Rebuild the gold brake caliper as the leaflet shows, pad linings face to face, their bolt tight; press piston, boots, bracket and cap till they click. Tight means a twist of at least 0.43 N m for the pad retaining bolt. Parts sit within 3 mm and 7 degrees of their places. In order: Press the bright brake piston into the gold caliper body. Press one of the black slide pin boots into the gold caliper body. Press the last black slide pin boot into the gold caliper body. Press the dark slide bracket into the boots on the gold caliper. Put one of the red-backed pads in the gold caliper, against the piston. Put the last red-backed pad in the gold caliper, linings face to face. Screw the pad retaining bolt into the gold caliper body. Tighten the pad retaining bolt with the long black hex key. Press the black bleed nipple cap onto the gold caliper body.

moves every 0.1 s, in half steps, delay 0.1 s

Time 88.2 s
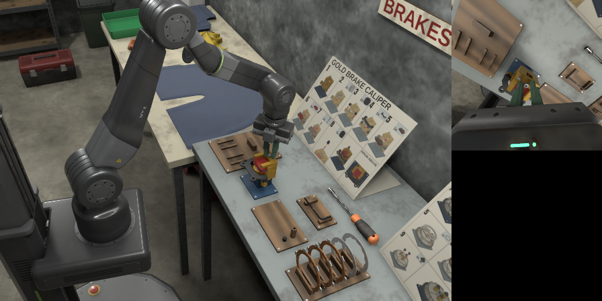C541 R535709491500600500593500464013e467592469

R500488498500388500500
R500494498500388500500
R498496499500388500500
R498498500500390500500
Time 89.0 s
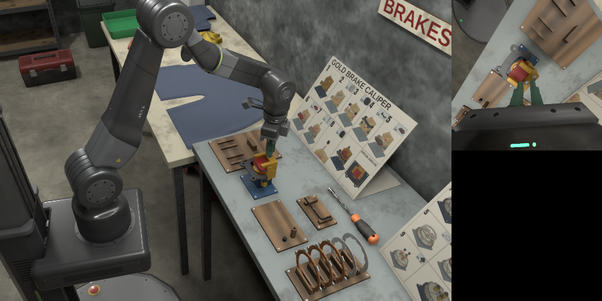C541 R535707491500600500526500597013e466592469

R500498498500388498500
R500498498500390498500
R498498499500390500500
R498498499500388500500
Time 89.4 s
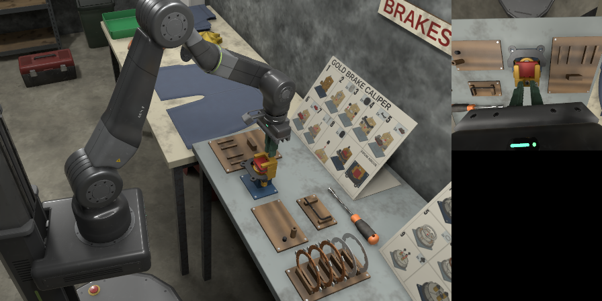C541 R535707491500600500445500584013e466591469

R498500499500388500500
R498500499500388500500
R500498500500388500500
R500498500500390498500
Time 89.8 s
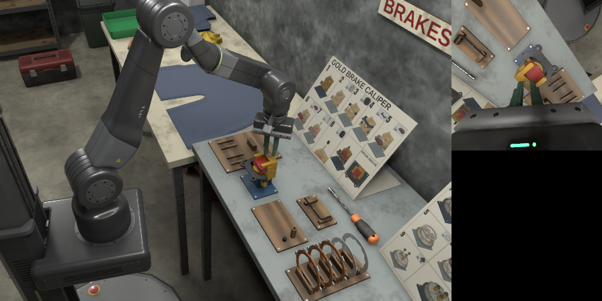C541 R535707491499600500401499514013e466591469

R498498499501390498500
R498498499502388500500
R498498499500388500500
R498500499500388500500
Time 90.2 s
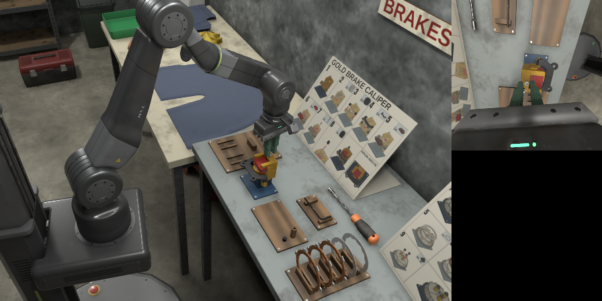C541 R535707491500600501424500435013e466591469

R498500499500390500500
R500500498500390498500
R500502498501396498500
R498502499500434500500
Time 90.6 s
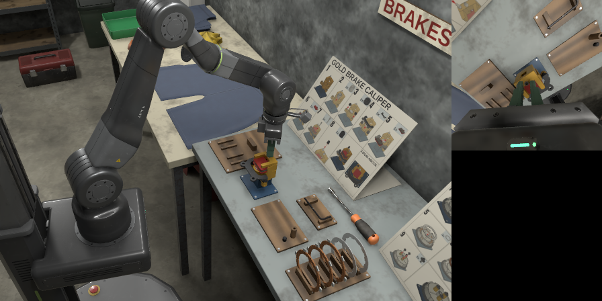C541 R535707491500600500497500400013e466592469

hold
hold
hold
R498506499502500500500
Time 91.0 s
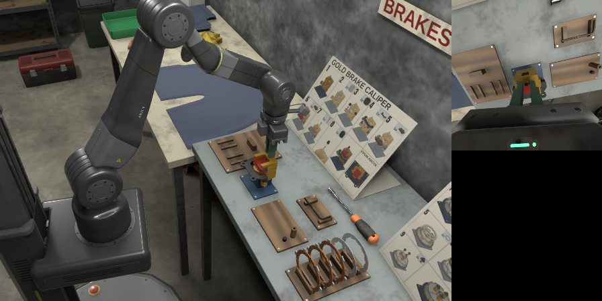C541 R535708491500600500526500404013e466592469

R498512499502500500487
R498510499
hold
hold
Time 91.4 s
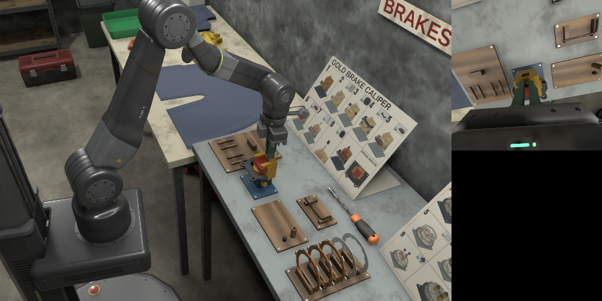C541 R535709492500600501526501404008e467592469

R498500499500508500500
R498500499500548500500
R498500499500588500500
R498500499500606500500
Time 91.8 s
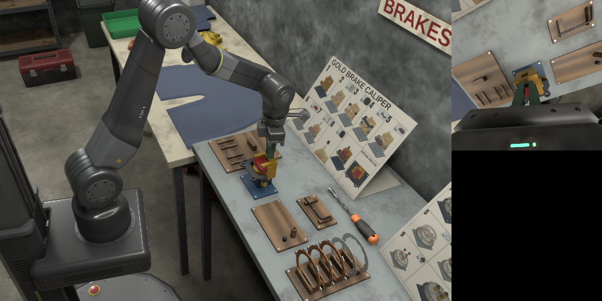C541 R535709492500600501502501400007e467592469

R498500499500610500500
R498500499500612502500
R498500499500612502500
R498500499500612502500
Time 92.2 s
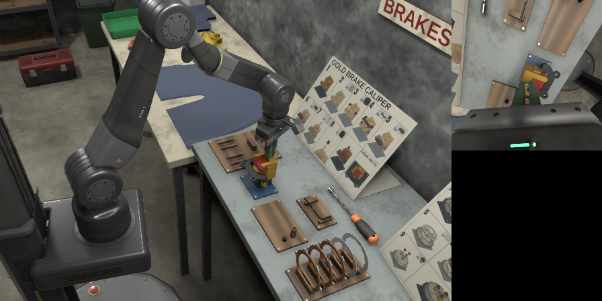C541 R535709492500600500427500432007e467592469

R498500499500612500500
R498500499500612500500
R498500499500610502500
R498500499500610502500
